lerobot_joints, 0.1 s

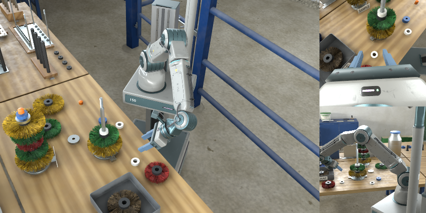R joints -37 40 -10 84 -36 78 -56, 587 137 938, 9 -70 -70, -99 -14 1, 59. Torso joints 441. Base. Camera 1478 436 1944, -73 -20 -65, -30 95 5
{"j1.pos": -36.9, "j2.pos": 40.5, "j3.pos": -10.4, "j4.pos": 83.6, "j5.pos": -35.8, "j6.pos": 77.9, "j7.pos": -55.7, "grip.pos": 53, "t1.pos": 441.4, "forward.pos": 0.0, "left.pos": 0.0, "turn_left.pos": 0.0}

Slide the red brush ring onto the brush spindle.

{"j1.pos": -38.5, "j2.pos": 47.0, "j3.pos": -9.1, "j4.pos": 75.4, "j5.pos": -34.3, "j6.pos": 80.9, "j7.pos": -54.5, "grip.pos": 53, "t1.pos": 441.4, "forward.pos": -0.3, "left.pos": 0.0, "turn_left.pos": 0.0}
